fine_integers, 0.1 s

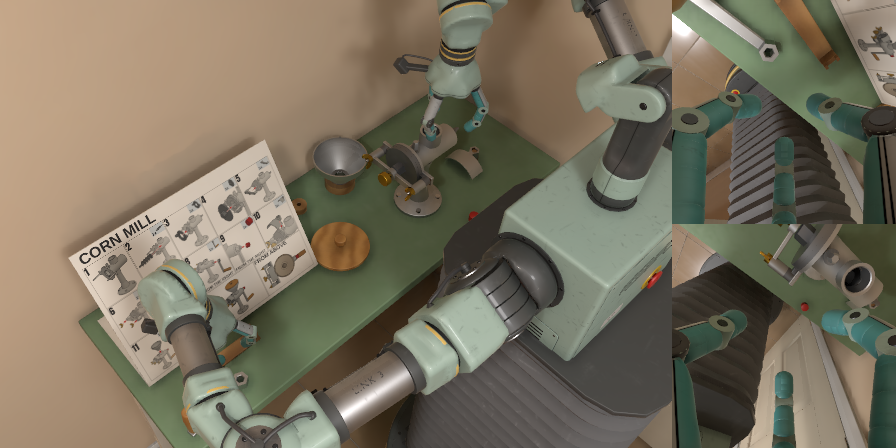R 370 -58 339, 0 0 -100, 13 -99 0, 68, tips 0 -42 146, 37 21 146, -36 21 147. L 356 468 164, 0 -27 -96, 98 -18 5, 42, tips 0 29 147, 25 -15 146, -25 -14 146. Base. Camera -194 713 1227, 46 -41 -79, -66 -75 0
36987,-5782,33879,31338,2046,30,6836,0,-4191,14649,3685,2130,14635,-3639,2111,14677,35638,46762,16409,22485,18601,-2526,4188,0,2939,14689,2468,-1495,14614,-2488,-1405,14649,0,0,0

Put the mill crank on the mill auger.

36996,-5770,33881,31337,2045,51,6810,0,-4223,14631,3652,2120,14631,-3619,2085,14608,34329,52681,15910,21012,22620,-890,4209,0,2945,14687,2429,-1550,14603,-2567,-1332,14630,-5,4,0
